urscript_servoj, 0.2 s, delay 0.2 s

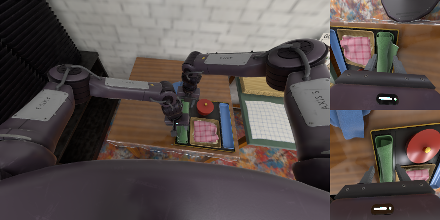R joints 89 13 -123 69 -60 14 -26, 530 -93 799, -7 0 -100, -8 -100 0, 62. L joints 73 14 -106 91 -55 -11 156, 392 -67 780, -2 -28 -96, 11 95 -28, 46. Torso joints 738. Base. Head 3 60. Camera 124 3 1432, 50 3 -87, 5 -100 0
servoj([1.5602, 0.2189, -2.1397, 1.2127, -1.0542, 0.2377, -0.4491]) # right
rq_move(111) # right
servoj([1.2769, 0.2439, -1.8431, 1.5864, -0.9537, -0.1959, 2.7217]) # left
rq_move(148) # left
set_torso([0.738])
set_base([0.000, 0.000, 0.0000])
set_head([0.0511, 1.0461])

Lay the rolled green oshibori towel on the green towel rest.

servoj([1.3013, -0.0862, -1.8811, 1.3142, -1.2369, -0.1977, 2.8697]) # left
set_base([0.000, 0.000, -0.0003])
